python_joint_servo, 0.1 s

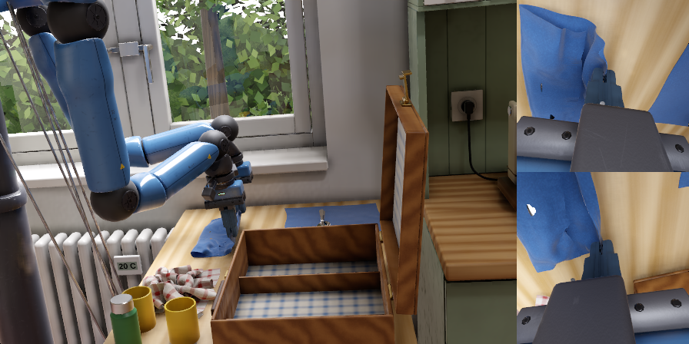R joints -27 -4 105 -5 -99 -31, 396 -79 56, 8 -6 -100, 83 -54 10, 2. L joints -20 9 90 1 -94 77, 486 64 55, 7 -5 -100, 84 -54 9, 2. Torso joints 770. Base. Camera -185 -1514 659, 41 87 -28, 89 -45 -10
right.servo_j([-0.465, -0.061, 1.836, -0.088, -1.726, -0.545])
right.gripper.move(0.002)
left.servo_j([-0.345, 0.160, 1.574, 0.026, -1.646, 1.348])
left.gripper.move(0.002)
torso.move(0.770)
base.move(0.000, 0.000, 0.000)

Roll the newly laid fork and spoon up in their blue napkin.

right.servo_j([-0.507, -0.082, 1.881, -0.109, -1.743, -0.508])
right.gripper.move(0.004)
left.servo_j([-0.336, 0.116, 1.655, 0.032, -1.657, 1.341])
left.gripper.move(0.004)
